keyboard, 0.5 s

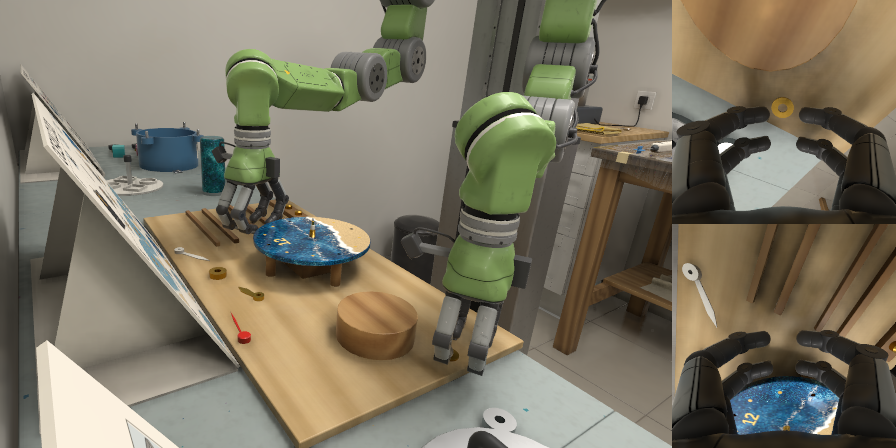R -130 294 749, 1 100 0, 53 0 85, 25, tips 18 -21 131, 18 20 131, -18 20 131, -18 -20 130. L 172 321 450, 0 100 0, 45 0 89, 28, tips 19 22 130, 18 -22 130, -18 -22 130, -18 22 130. Base. Camera 340, 2 35 94, 100 -6 0

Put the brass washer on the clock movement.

L> f10 x1 thumb 0 -2 0 index 0 1 0 middle 0 1 0 ring 0 -1 0
